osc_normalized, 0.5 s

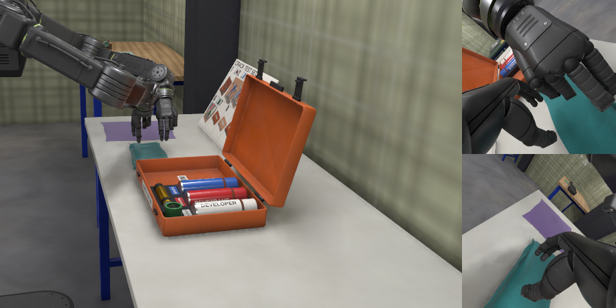R 444 32 70, 0 2 -100, 4 100 2, 51, tips 13 8 105, 20 71 105, 5 70 105, -8 33 55, -18 33 50. L 525 29 72, 0 -2 -100, 4 100 -2, 51, tips 13 -8 104, 20 -71 105, 5 -71 105, -8 -34 56, -18 -33 50. Base. Camera 171 -1683 607, 31 89 -32, 95 -31 5

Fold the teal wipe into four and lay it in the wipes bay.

[-0.016, 0.002, -0.289, -0.002, 0.002, -0.029, -0.25, 0.000, 0.000, 0.000, 0.000, 0.000, 0.000, 0.000, 0.000, 0.000, 0.000, 0.000, 0.000, 0.000, 0.000, 0.000, -0.018, -0.007, -0.289, -0.001, 0.007, -0.038, -0.25, 0.000, 0.000, 0.000, 0.000, 0.000, 0.000, 0.000, 0.000, 0.000, 0.000, 0.000, 0.000, 0.000, 0.000, 0.000, 0.000, 0.000, 0.000]
